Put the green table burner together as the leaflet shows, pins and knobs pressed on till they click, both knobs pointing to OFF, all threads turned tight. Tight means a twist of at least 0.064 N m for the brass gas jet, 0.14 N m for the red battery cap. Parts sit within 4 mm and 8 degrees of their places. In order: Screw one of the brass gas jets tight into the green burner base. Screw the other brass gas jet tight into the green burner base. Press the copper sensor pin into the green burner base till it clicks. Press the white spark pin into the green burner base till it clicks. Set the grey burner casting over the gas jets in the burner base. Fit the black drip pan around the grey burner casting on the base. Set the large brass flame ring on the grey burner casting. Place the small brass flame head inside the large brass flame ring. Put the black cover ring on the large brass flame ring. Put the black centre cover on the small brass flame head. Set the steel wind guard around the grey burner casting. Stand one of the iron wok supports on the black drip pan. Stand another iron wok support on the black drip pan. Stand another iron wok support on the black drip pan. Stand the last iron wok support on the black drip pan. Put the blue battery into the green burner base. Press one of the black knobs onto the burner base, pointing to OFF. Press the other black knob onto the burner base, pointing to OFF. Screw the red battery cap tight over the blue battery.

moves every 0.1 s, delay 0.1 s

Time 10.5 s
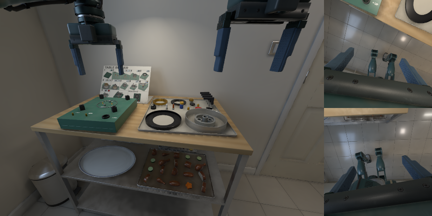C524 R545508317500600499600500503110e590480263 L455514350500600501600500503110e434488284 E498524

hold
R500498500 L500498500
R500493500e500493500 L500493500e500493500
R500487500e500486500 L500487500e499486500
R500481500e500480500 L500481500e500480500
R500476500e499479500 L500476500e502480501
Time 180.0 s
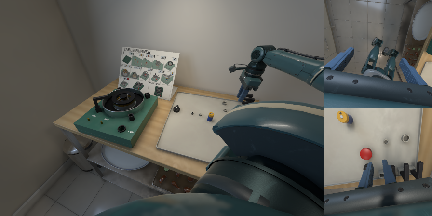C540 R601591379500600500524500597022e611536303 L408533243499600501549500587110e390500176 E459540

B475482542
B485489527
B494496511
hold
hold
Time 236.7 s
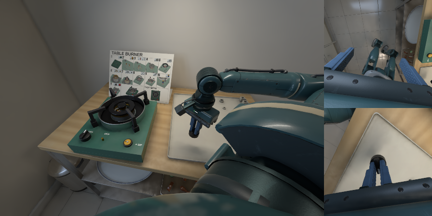C540 R532594330500600500435500576011e607539314 L408533243499600501549500587110e394499172 E459540

R454485508500488500500
R445486505500487500500
R440489502500486500500
R439493498501486500500
R439497495501486501500e435499533
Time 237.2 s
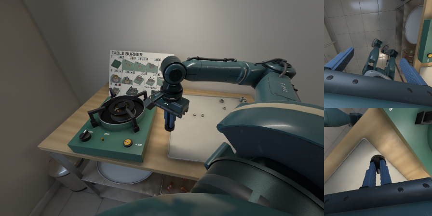C540 R509588332501600500422501562011e583540338 L408533243499600501549500587110e394499172 E459540

R438499494500486501500e434497525
R438499493500486501500
R438499493500486500500
R439499493500486500500
R439499494500486501500
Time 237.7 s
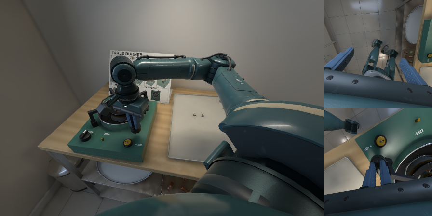C540 R473588329501600500407501538011e547540350 L408533243499600501549500587110e394499172 E459540

R439500494500486501500
R443504494500487501500e446499491
R451509495501489501500e455499489
R469515498501493501500
R486517500
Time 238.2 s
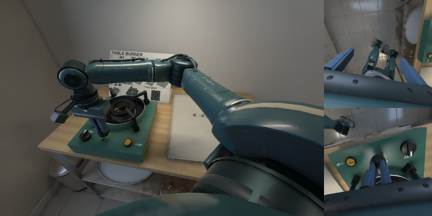C540 R444590326501600500401501516011e518540347 L408533243499600501549500587110e394499172 E459540

R497513501
hold
hold
hold
R500504500500499500500
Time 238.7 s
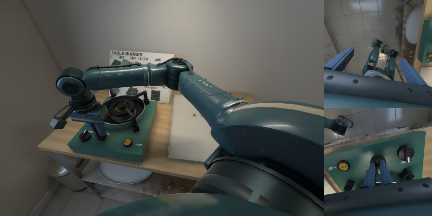C540 R443594326500600500401500515011e515542346 L408533243499600501549500587110e394499172 E459540

R500508499500498500500
R500509499
R500509499
R500510500
R500509500
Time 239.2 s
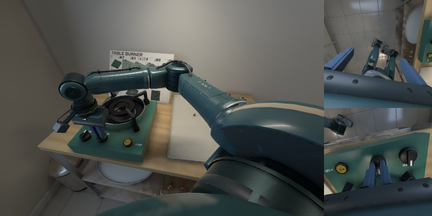C540 R443598325500600500401500513011e515544346 L408533243499600501549500587110e394499172 E459540

hold
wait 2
R500507500
R500511500
R501514501
R501518501
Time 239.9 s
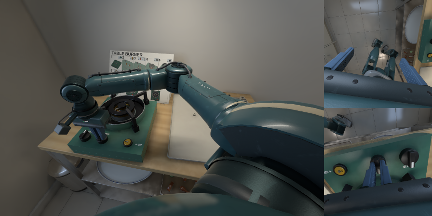C540 R442599326500600501401500513011e514545346 L408532243499600501549500587110e394499173 E459540

hold
hold
hold
R501513500
R501508500
R501503500
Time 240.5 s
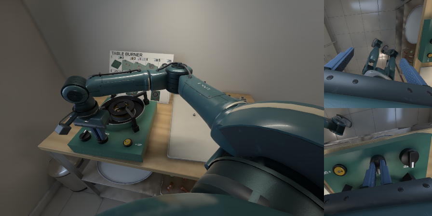C540 R442600326499600501401499513011e514546346 L408533243499600501549500587110e393499173 E459540

R501499500
R500498500
hold
hold
hold
R500498500500500500510
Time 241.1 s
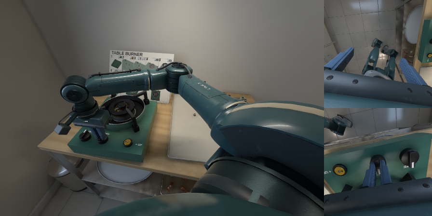C540 R443599325500600500401500513011e515545345 L408532243499600501549500587110e394499172 E459540

R501498500500500500507
hold
hold
R500499500
R500490500
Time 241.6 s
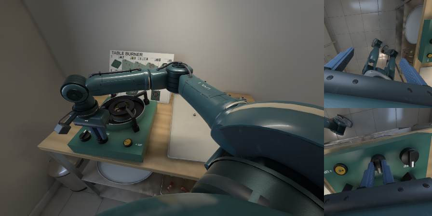C540 R443599325500600500401500513018e515545346 L408532243499600501549500587110e394499172 E459540

R500478500
R500464500
R502456500e500477500
R512455503e508474502
R526461507500500500505
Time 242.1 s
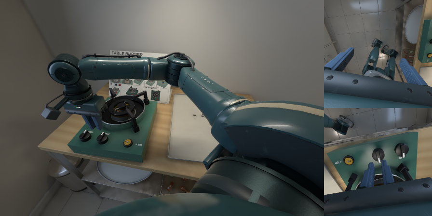C540 R443583326500600500401500513018e515539346 L408533243499600501549500587110e394499172 E459540

R543479512500501500500
R555497517500501500504
R561508519499501499500
R562510519499502499503
R562511518e567507497
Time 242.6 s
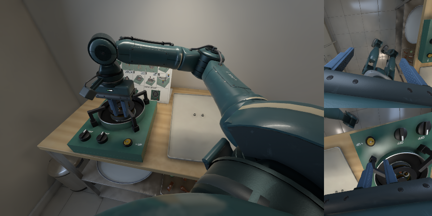C540 R469576333500600500401500515029e537535350 L408532243499600501549500587110e394499172 E459540

R563511518500501500504e567506490
R563511519500501500500e568504483
R563511519500502499503
R562510518
R562510518500501499503
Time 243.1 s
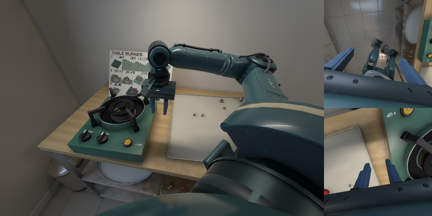C540 R502582343500600500402500518036e573539344 L408532243499600501549500587110e394499172 E459540

R562510519500502500500
R562510519500502500504
R562510518
R562509518500501499503
R562509519500502499500e529497460
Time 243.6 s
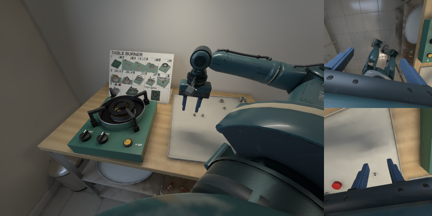C540 R535587353499600500402499520046e601539322 L408532243499600501549500587110e394499172 E459540

R562510519500502499503e523499463
R561510519e519499466
R561510518501501500504e514499471
R562509518501501500500e510498476
R562510519500502500503e507500483
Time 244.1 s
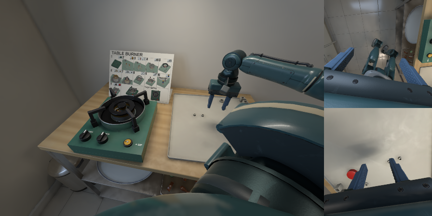C540 R568592362499600500403500523053e613538304 L408533243499600501549500587110e394499172 E459540

R562510519
R559511518501501499500
R551518515501501499500
R539525512
R522527508
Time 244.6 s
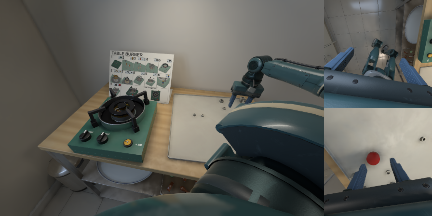C540 R599600371500600500403500525056e615538298 L408533243499600501549500587110e394499172 E459540

R507524504500500499503
R500514501
hold
hold
hold
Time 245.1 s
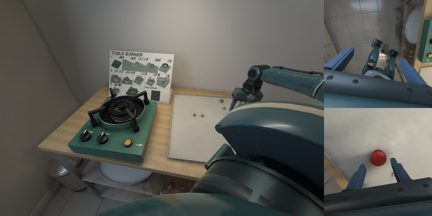C540 R603608372500600500403500525059e614538300 L408533243499600501549500587110e394499172 E459540

hold
R500500500
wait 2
R500512500
R499523500500501501500e499505504
R499526501e499507504
R499521501e498504505
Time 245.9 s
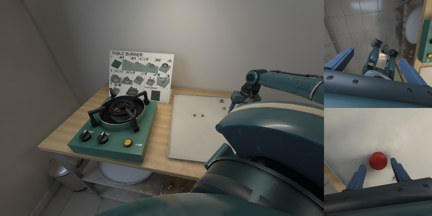C540 R602614372500600500403500526059e614539301 L408533243499600501549500587110e394499172 E459540

R500512500
hold
hold
R500500500500500500460
R500500500500500500460
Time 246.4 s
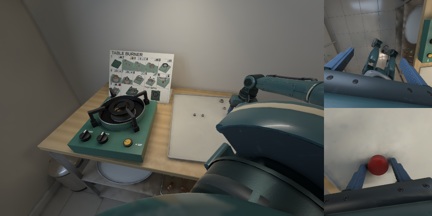C540 R602618372500600500403500526059e613539302 L408532243499600501549500587110e394499172 E459540

R500500500500500500460
R500500500500500500460
R500500500500500500490
R500500500500500500490
R500500500500500500490
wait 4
R499488500500499500500
R496476498500498500500
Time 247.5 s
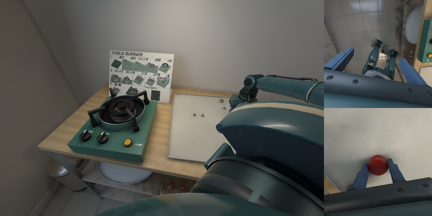C540 R602618372500600500404500526045e613539302 L408533243499600501549500587110e394499172 E459540

R482468493500493500500
R467466487500487500500
R452474482500480500500
R443484478500476500500e500502500
R438490476500475500500
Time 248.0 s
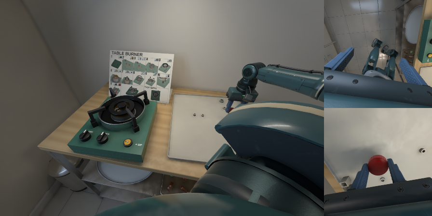C540 R590604368500600500400500508045e615537298 L408533243499600501549500587110e394499172 E459540

R437491476500475500500
R436491476499475500500
R436491476499474500500
R437491476500474501500
R438490476500475501500
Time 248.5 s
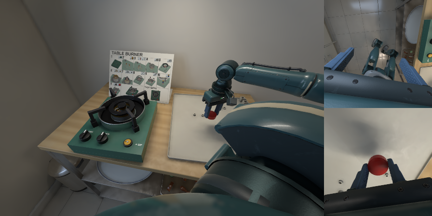C540 R556598355500600500407500462045e612538305 L408533243499600501549500587110e394499172 E459540

R437490476500475500500
R437491477500475500500
R437491477500475500500
R438490476499474500500
R438490476500474500500e444500545 Le500500499
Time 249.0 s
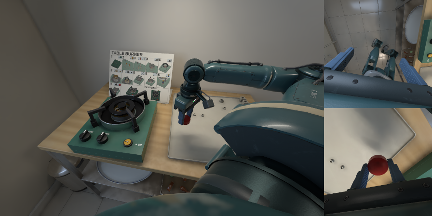C540 R523593342500600500434500425045e596540328 L408533243499600501549500587110e394499172 E459540

R437490476500475501500e438496540
R437490477500475501500e433496533
R437491476500475500500e429497527
R438491476500475500500e427496519
R441494477500476500500e432495511
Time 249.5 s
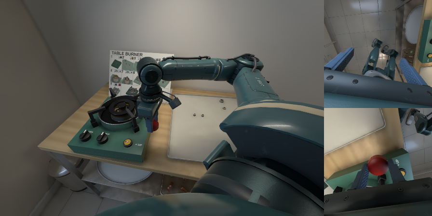C540 R490588330500600500476500403045e562539348 L408533243499600501549500587110e394499172 E459540

R453508482500481501500e449504505
R468524489500488501500e468511501
R485530495499494501500
R496526499
R500515500
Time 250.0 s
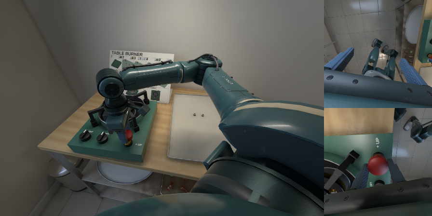C540 R469593322500600500505500400045e538541350 L408532243499600501549500587110e394499172 E459540

hold
R500501500
hold
hold
R501504500
R501508499
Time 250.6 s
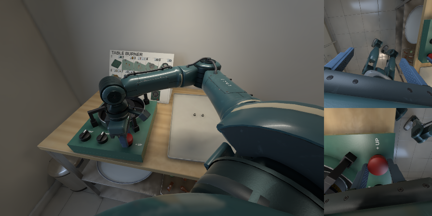C540 R468598322500600500505500400045e538543350 L408532243499600501549500587110e394499172 E459540

R500509500
R500508500
R500505500
hold
hold
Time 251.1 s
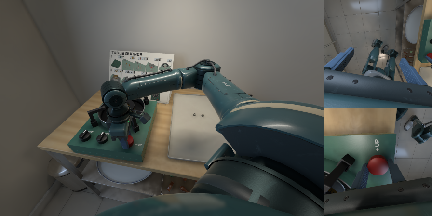C540 R468601322500600499505499400045e538545350 L408532243499600501549500587110e394499172 E459540

R500503500501522500500
R500503500500545500500
R500503500500555500500
R500503501500555500500
R500503501500555500500e500501500
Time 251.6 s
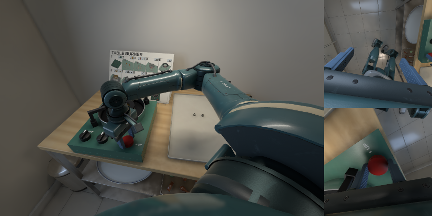C540 R468601322499600500456500410045e538546350 L408532243499600501549500587110e394499172 E459540

R501503501500556500500
R501503501500556500500
R501503501499556500500
R501503501499556500500
R501503501500556500500e501502500
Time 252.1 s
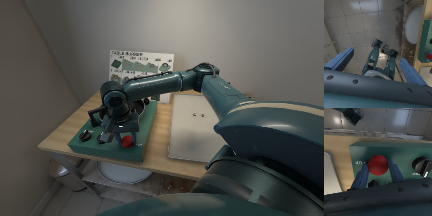C540 R469602322500600500400500499045e538547350 L408532243499600501549500587110e394499172 E459540

R501503501500556500500
R501503501500556501500
R501503500500556500500
R501503500500556500500e501502500
R501503500500556500500
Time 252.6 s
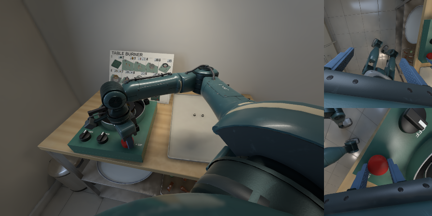C540 R469602322500600500446500584045e538549350 L408533243499600501549500587110e394499172 E459540

R501502500500556500500
R501502500500556500500
R501502500500556500500
R501502500500556501500e502502500
R501502500499556501500
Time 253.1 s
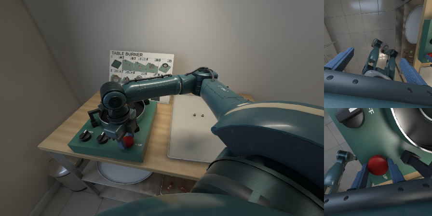C540 R469602322501600500533500594045e538551350 L408533243499600501549500587110e394499172 E459540

R501502500499556500500
R501502500499555500500
R501502500499555501500
R501502500499556501500
R501502500499556501500e501503499
